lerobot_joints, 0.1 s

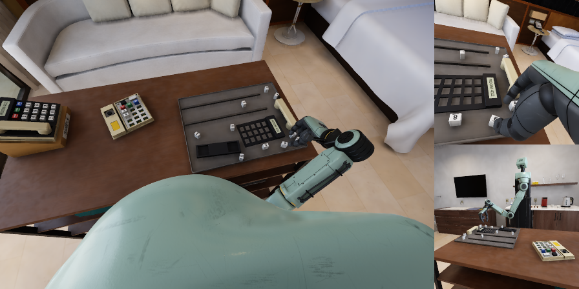R joints 76 20 108 40 -102 -17, 358 -447 885, 23 27 -94, 83 -56 4, 19, tips 20 30 149, 20 83 150, 8 52 89, -13 48 80. Torso joints 563. Base. Head -20 60. Camera 92 -23 1526, 46 -17 -87, -35 -94 0
{"j1.pos": 75.9, "j2.pos": 20.1, "j3.pos": 107.8, "j4.pos": 40.2, "j5.pos": -102.5, "j6.pos": -17.2, "grip.pos": 16, "thumb_x.pos": 19.8, "thumb_y.pos": 29.6, "thumb_z.pos": 148.9, "index_x.pos": 20.2, "index_y.pos": 82.6, "index_z.pos": 150.4, "middle_x.pos": 8.2, "middle_y.pos": 52.4, "middle_z.pos": 89.1, "ring_x.pos": -13.3, "ring_y.pos": 48.4, "ring_z.pos": 79.7, "t1.pos": 563.5, "forward.pos": 0.0, "left.pos": 0.0, "turn_left.pos": 0.0, "pan.pos": -20.2, "tilt.pos": 60.4}

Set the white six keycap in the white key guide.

{"j1.pos": 76.0, "j2.pos": 18.5, "j3.pos": 106.3, "j4.pos": 39.5, "j5.pos": -100.2, "j6.pos": -19.4, "grip.pos": 16, "thumb_x.pos": 19.9, "thumb_y.pos": 29.7, "thumb_z.pos": 148.9, "index_x.pos": 20.1, "index_y.pos": 82.3, "index_z.pos": 150.3, "middle_x.pos": 8.1, "middle_y.pos": 52.5, "middle_z.pos": 89.3, "ring_x.pos": -13.3, "ring_y.pos": 48.4, "ring_z.pos": 79.8, "t1.pos": 563.5, "forward.pos": 0.0, "left.pos": 0.0, "turn_left.pos": 0.0, "pan.pos": -20.2, "tilt.pos": 60.4}
